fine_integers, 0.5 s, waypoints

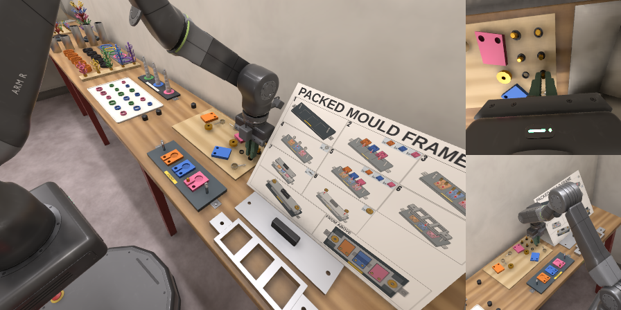R 604 -231 35, 0 0 -100, -15 -99 0, 8. Camera 193 -479 482, 57 44 -69, 63 -78 2
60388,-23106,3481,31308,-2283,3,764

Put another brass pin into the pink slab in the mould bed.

54206,-21587,6985,31308,-2284,18,0
